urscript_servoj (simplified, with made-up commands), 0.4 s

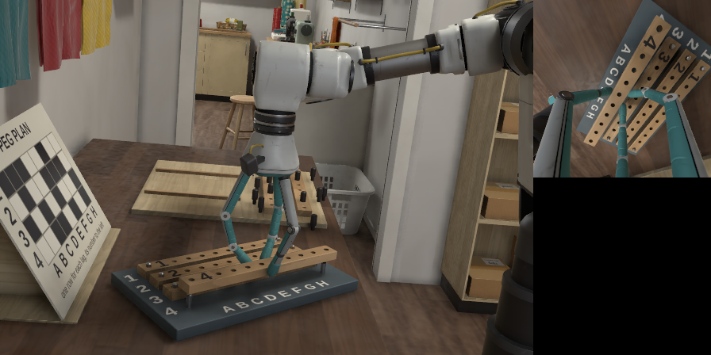R joints 76 12 -83 108 75 -98 145, 477 110 62, 0 1 -100, 64 -77 0, 28, tips 0 -27 200, 14 10 198, -15 10 198. Torso joints 332. Base. Camera 471 1026 453, 1 -96 -27, -100 -3 9
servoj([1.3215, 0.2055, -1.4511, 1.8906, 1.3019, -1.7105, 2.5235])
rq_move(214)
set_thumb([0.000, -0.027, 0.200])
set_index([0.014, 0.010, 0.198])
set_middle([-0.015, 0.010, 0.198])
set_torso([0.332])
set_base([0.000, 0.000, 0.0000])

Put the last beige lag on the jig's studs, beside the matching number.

servoj([1.3034, 0.2132, -1.4663, 1.8843, 1.2785, -1.6937, 2.5111])
rq_move(236)
set_thumb([0.000, -0.018, 0.198])
set_index([0.015, 0.004, 0.197])
set_middle([-0.015, 0.004, 0.197])
